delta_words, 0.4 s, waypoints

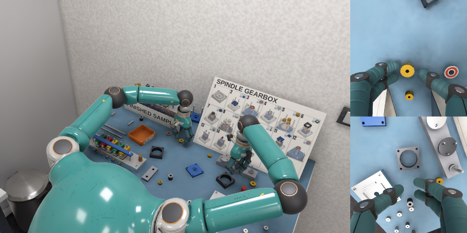R 300 898 821, 0 100 0, 84 0 54, 16, tips 0 -17 146, 12 16 147, -12 17 147. L 94 987 1089, 1 100 0, -76 1 66, 33, tips 0 26 146, 12 -24 147, -12 -24 146. Base. Camera 1014, 4 62 79, 100 -7 0

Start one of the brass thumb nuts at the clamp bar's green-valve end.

R right 0 close 1t500500500i500500500m500500500 L down 11 tipaway 0 close 2t500497500i500502500m500502500 B500500500
